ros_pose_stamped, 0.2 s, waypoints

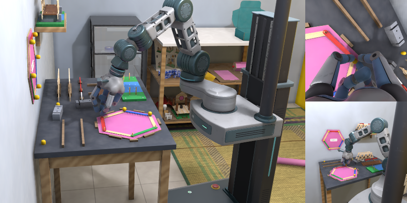R 565 -65 822, 32 -8 -94, -12 -99 4, 12, tips 0 -19 157, 20 0 157, 0 12 157, 24 0 98. Camera 903 1321 1442, -34 -86 -38, -93 35 4
pose: {position: {x: 0.5646, y: -0.0654, z: 0.8216}, orientation: {x: 0.984, y: -0.056, z: 0.166, w: 0.030}}
gripper: {position: 0.0119}
thumb: {thumb_x: 0.0000, thumb_y: -0.0189, thumb_z: 0.1573}
index: {index_x: 0.0200, index_y: 0.0000, index_z: 0.1572}
middle: {middle_x: 0.0000, middle_y: 0.0120, middle_z: 0.1573}
ring: {ring_x: 0.0235, ring_y: 0.0000, ring_z: 0.0983}

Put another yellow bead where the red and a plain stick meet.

pose: {position: {x: 0.5641, y: -0.0653, z: 0.8176}, orientation: {x: 0.984, y: -0.056, z: 0.165, w: 0.030}}
gripper: {position: 0.0000}
thumb: {thumb_x: 0.0000, thumb_y: -0.0168, thumb_z: 0.1577}
index: {index_x: 0.0193, index_y: 0.0000, index_z: 0.1574}
middle: {middle_x: 0.0000, middle_y: 0.0099, middle_z: 0.1563}
ring: {ring_x: 0.0234, ring_y: 0.0000, ring_z: 0.0983}
